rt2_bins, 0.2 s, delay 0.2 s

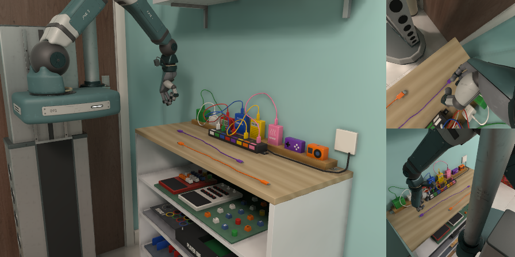R -4 499 140, 59 9 -80, -80 -1 -59, 10, tips 17 29 106, 18 65 107, 6 43 74. Base. Camera 1176 -270 376, -78 58 -24, 59 80 1

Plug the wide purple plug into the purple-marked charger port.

0 126 132 122 118 127 154 227 128 128 128 128 128 128 128 128 128 128 128 128
